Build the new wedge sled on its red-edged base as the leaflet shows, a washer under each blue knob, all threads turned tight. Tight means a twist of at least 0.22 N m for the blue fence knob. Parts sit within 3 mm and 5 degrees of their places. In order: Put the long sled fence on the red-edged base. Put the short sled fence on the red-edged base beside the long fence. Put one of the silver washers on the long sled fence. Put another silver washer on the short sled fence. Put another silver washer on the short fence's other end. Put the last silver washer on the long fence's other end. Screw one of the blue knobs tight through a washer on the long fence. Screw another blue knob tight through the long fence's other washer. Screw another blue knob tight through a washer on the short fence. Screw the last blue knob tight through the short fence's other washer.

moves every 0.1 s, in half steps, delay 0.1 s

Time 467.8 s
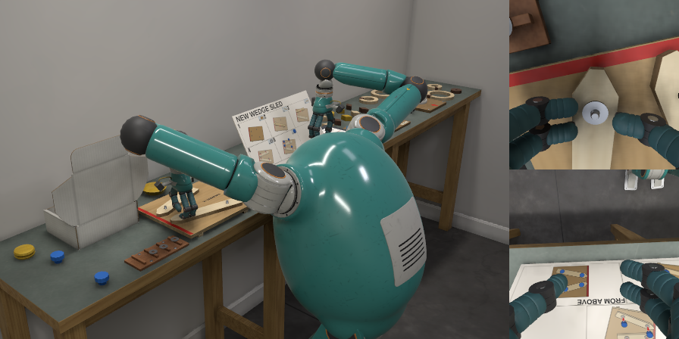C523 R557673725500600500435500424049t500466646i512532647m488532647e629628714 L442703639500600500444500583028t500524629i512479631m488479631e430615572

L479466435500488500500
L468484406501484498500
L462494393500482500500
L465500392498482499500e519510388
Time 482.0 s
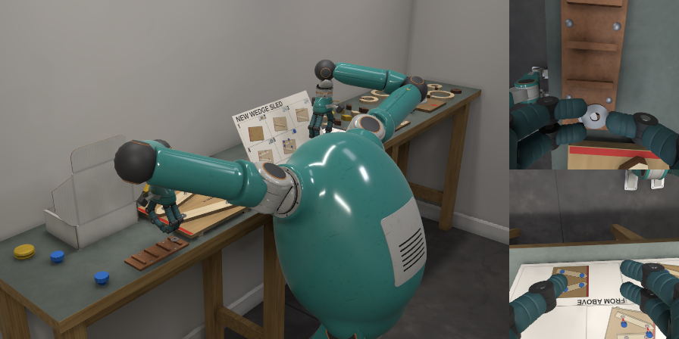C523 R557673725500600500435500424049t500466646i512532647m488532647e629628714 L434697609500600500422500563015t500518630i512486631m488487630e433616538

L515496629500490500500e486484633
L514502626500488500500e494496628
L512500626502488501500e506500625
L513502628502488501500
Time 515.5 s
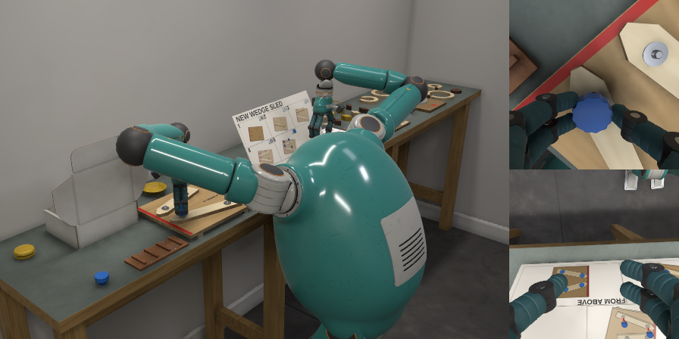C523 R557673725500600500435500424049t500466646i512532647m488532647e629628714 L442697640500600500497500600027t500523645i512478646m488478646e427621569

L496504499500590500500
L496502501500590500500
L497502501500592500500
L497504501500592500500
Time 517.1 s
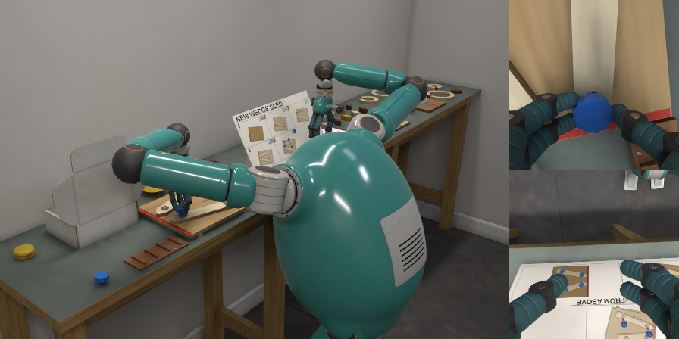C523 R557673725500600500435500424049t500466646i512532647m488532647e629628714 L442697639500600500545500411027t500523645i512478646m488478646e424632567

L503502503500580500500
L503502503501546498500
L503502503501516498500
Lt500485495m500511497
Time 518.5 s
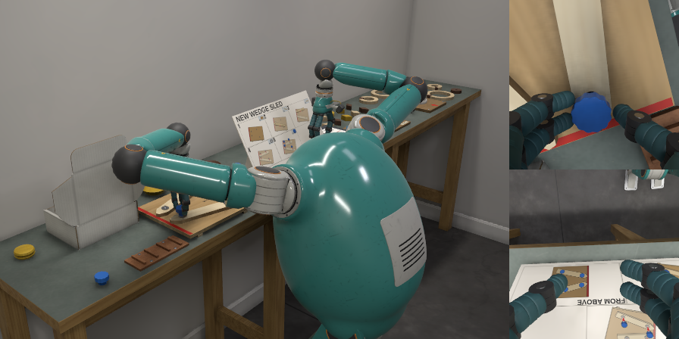C523 R557673725500600500435500424049t500466646i512532647m488532647e629628714 L442697639500600500549500413035t500527646i512474646m488474647e424632567

L501500503500384500500t500501500e503488503
L501500503500382500500
L501500503500384500500
L500502500500382500500i500499500m500499500
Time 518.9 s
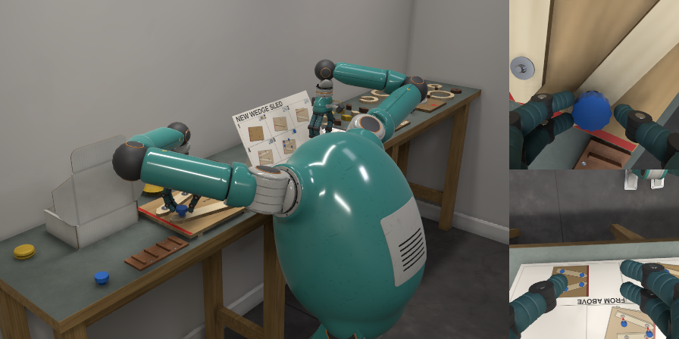C523 R557673725500600500435500424049t500466646i512532647m488532647e629628714 L442697639500600500598500482036t500527646i512474646m488474647e425630567

L499500502499384502500t500501500e503488503
L499500502499382502500
L499500502500382500500
L497502501500384500500e502490501
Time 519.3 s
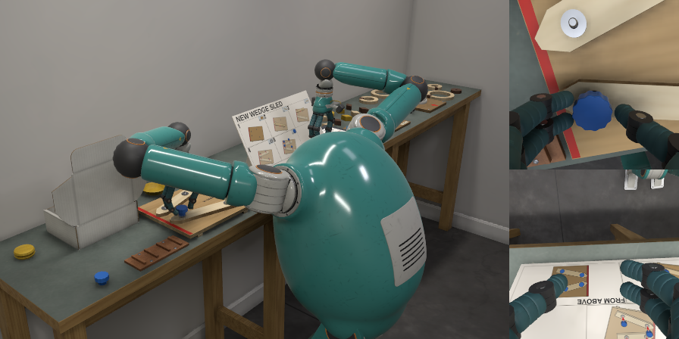C523 R557673725500600500435500424049t500466646i512532647m488532647e629628714 L442697640500600500577500564038t500528646i512473646m488473647e425628568

L497500501500384500500
L497498501500382500500
L498498499500382500500e504488501
L498500499497382501500
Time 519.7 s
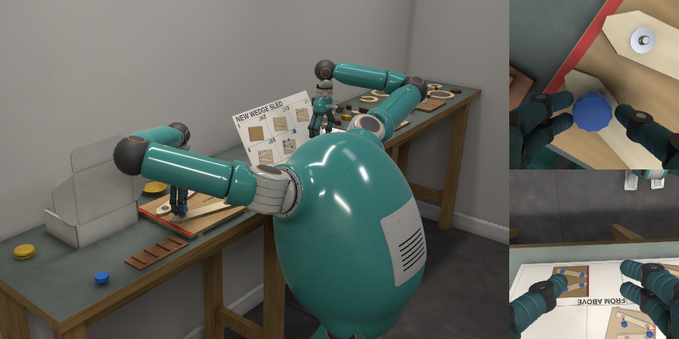C523 R557673725500600500435500424049t500466646i512532647m488532647e629628714 L442697640500600501501499600038t500528646i512473646m488473647e425627568

L498500499500382500500
L498502499500382500500e504488501
L499500497500382500500
L501500498499384502500
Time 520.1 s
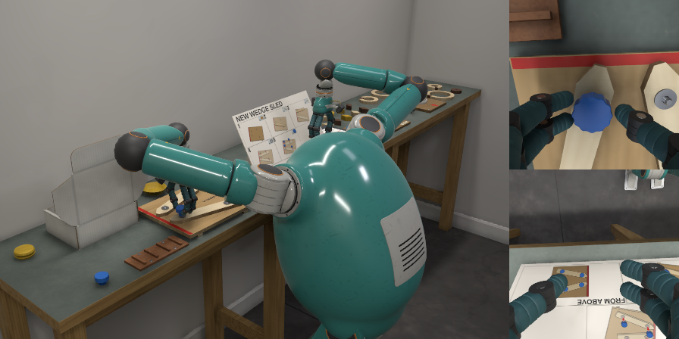C523 R557673725500600500435500424049t500466646i512532647m488532647e629628714 L441697640500600500423500564038t500528646i512473646m488473647e426624568

L501500498499384502500
L498500499500384500500e505486504
L499500497500382500500
L501500498500382500500t500494500i500505500m500505500
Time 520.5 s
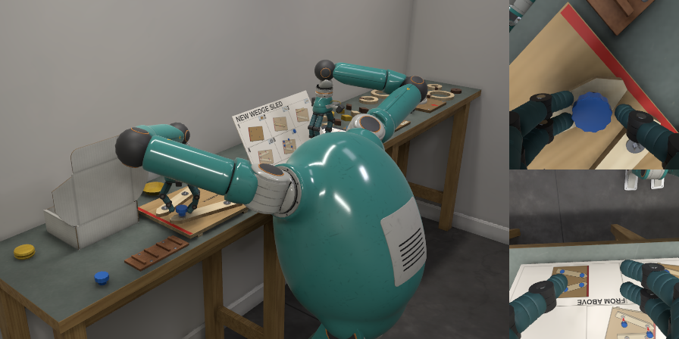C523 R557673725500600500435500424049t500466646i512532647m488532647e629628714 L441697639499600500402499482038t500528646i512473646m488473647e427622568

L501500498500382500500
L501500498500396500500e505486504
L500500500500442500500t500498499i500501500m500502499
L500500500500496500500t500494497i500504498m500506498
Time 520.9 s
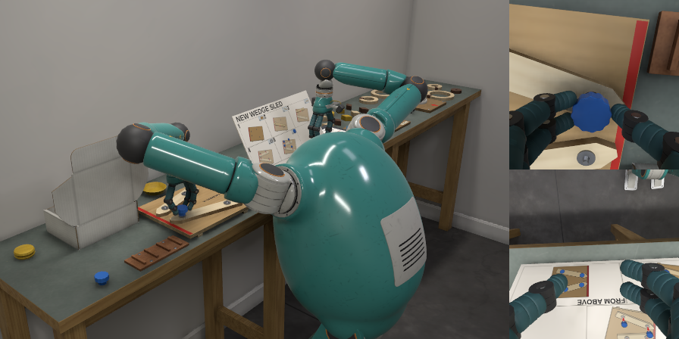C523 R557673725500600500435500424049t500466646i512532647m488532647e629628714 L442697639500600500442500418031t500524646i512476647m488475647e428619568

L497500501500556500500t500492497i500506498m500507498
L497500501500600500500
L499500502500618500500i500506499m500507498
L499500502500618500500t500492498i500507499e497508501
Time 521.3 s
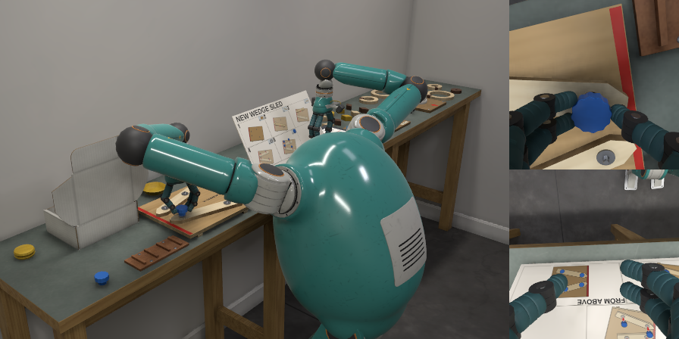C523 R557673725500600500435500424049t500466646i512532647m488532647e629628714 L441697639500600500411500454029t500523645i512476646m488476646e427621568

L499500502501620498500
L501500503501620498500
L502500501500620500500t500493498i500506499
L502500501500622500500i500505499e497510501
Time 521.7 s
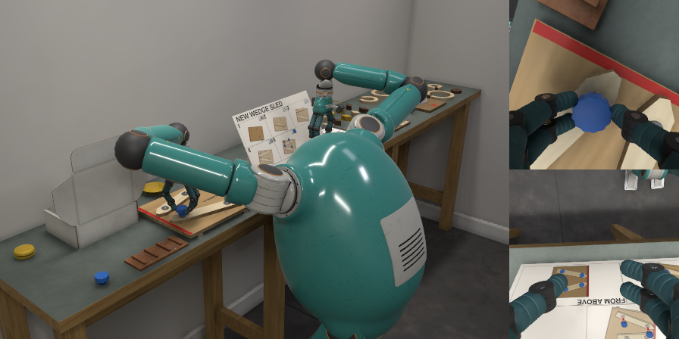C523 R557673725500600500435500424049t500466646i512532647m488532647e629628714 L441697640500600500408500540029t500523645i512477647m488477646e426623568

L502500501500620500500m500506499
L502502501500620500500t500494498m500505499e498506499
L502502501500620500500
L503500499501620498500i500504499
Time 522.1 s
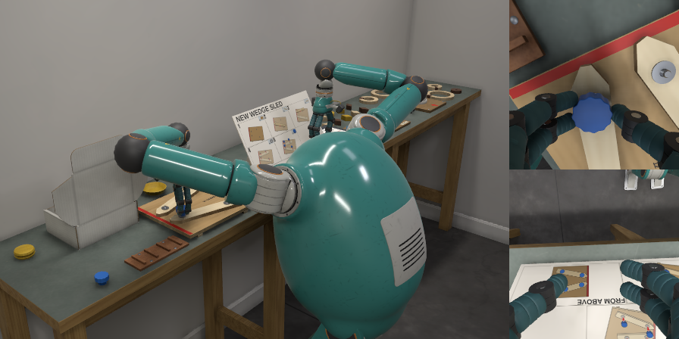C523 R557673725500600500435500424049t500466646i512532647m488532647e629628714 L441697640499600500473500596029t500523645i512477647m488477647e426625568

L503500499501622498500m500504499
L503500499500620500500t500493498m500505499e498506499
L503500499500618500500t500492498i500505498
L503500499500620500500t500491497i500506498m500506498
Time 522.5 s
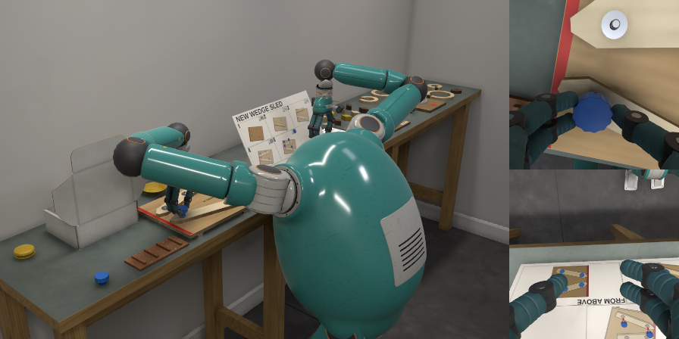C523 R557673726500600500435500424049t500466646i512532647m488532647e629628714 L442697640500600500558500581029t500523645i512477647m488477647e425628568

L501502496501622498500e499506497
L501500496501620498500t500492498
L501500496500620500500t500494499i500504499m500505499
L501500496500620500500t500492498i500506499m500506499
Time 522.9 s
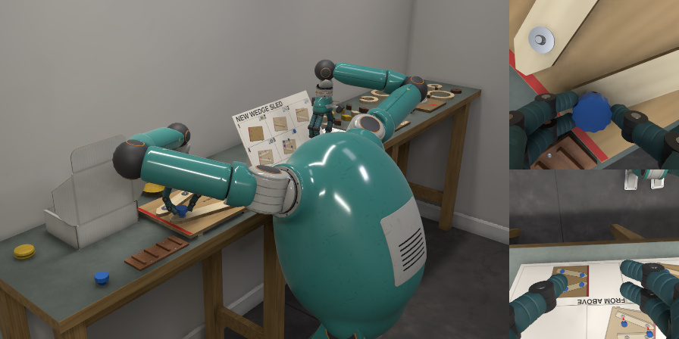C523 R557673726500600500435500424049t500466646i512532647m488532647e629628714 L442697640500600500600500505029t500523645i512477646m488477646e425629567

L499500497501620498500t500493498i500505499m500505499e499506497
L499502497501620498500i500506498m500506498
L499500497500620500500
L498500499500620500500t500495499i500505499m500505499
